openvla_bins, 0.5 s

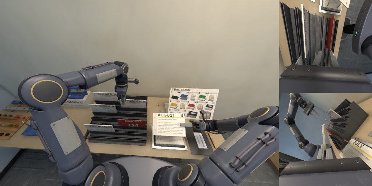R 281 211 623, -99 0 11, 11 18 98, 5. L -104 53 621, -1 82 57, -6 57 -82, 26. Base. Camera 1594, 0 -71 -70

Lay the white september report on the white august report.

151 150 149 56 135 128 0 35 125 157 150 129 127 59 128 128 128
